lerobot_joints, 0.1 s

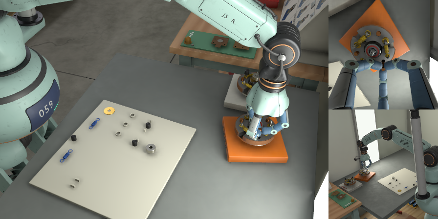R joints -5 61 53 -1 61 56, 659 57 74, -1 0 -100, 64 -77 0, 6, tips 0 -11 132, 9 5 132, -10 5 133. Torso joints 302. Base. Camera 639 -614 717, -24 70 -67, 95 32 0
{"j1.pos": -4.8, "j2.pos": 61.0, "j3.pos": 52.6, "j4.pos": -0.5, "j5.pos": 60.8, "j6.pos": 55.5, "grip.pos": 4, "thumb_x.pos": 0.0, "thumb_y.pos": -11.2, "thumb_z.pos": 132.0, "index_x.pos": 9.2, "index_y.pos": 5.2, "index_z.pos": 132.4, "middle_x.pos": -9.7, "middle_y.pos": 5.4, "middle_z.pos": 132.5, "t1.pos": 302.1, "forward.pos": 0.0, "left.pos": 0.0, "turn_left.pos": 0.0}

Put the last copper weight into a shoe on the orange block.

{"j1.pos": -4.9, "j2.pos": 61.3, "j3.pos": 52.4, "j4.pos": -0.8, "j5.pos": 60.6, "j6.pos": 55.8, "grip.pos": 0, "thumb_x.pos": 0.0, "thumb_y.pos": -9.7, "thumb_z.pos": 130.8, "index_x.pos": 6.3, "index_y.pos": 3.9, "index_z.pos": 130.2, "middle_x.pos": -6.2, "middle_y.pos": 3.7, "middle_z.pos": 130.6, "t1.pos": 302.0, "forward.pos": 0.1, "left.pos": 0.0, "turn_left.pos": 0.0}
